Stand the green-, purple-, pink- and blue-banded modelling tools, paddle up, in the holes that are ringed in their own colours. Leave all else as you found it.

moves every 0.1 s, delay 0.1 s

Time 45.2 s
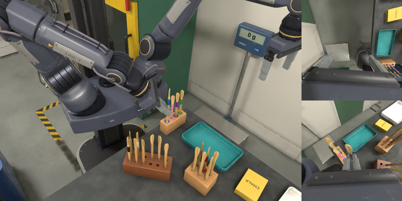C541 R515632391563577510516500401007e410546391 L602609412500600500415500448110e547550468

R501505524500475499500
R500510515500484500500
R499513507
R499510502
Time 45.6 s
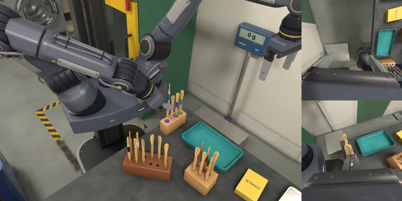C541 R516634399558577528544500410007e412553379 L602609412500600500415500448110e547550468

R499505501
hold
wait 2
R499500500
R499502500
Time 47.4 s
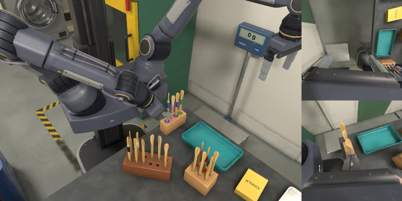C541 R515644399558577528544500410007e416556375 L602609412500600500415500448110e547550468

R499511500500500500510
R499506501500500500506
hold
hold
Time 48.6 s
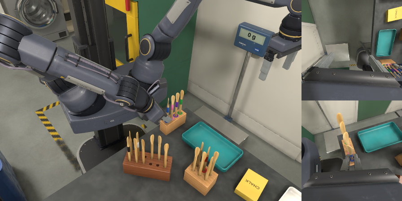C541 R515648399557577528544500410013e418558373 L602609412500600500415500448110e547550468

R492490497
R487483494
R484476493500500499540
R482465492500500499540
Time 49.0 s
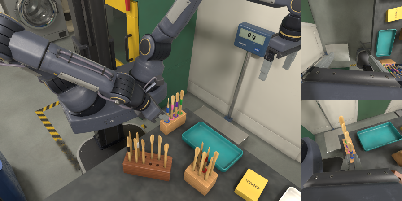C541 R512644397558577528544499410013e414557374 L602609412500600500415500448110e547550468

R483459493500500500540
R486459494500500500540
R489464496500499500540
R492474497500499500540
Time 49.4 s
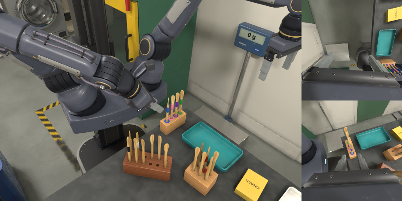C541 R506628394558577528544499410042e401552384 L601609412500600500415500448110e547550468

R495482498500500500530
R497491500
hold
hold
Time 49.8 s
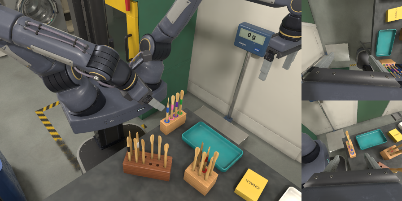C541 R504622393558577528544499410080e397550389 L601609412500600500415500448110e547550468

hold
hold
hold
hold
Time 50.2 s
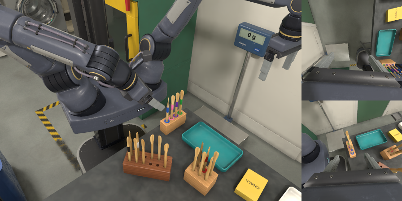C541 R504622393558577528544499410080e397550389 L601609412500600500415500448110e547550468

hold
hold
hold
hold
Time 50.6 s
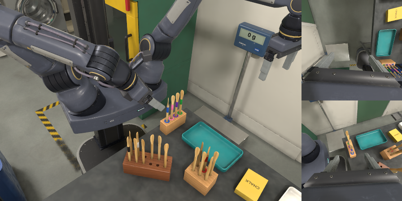C541 R504622393558577528544499410080e397550389 L601609412500600500415500448110e547550468

done
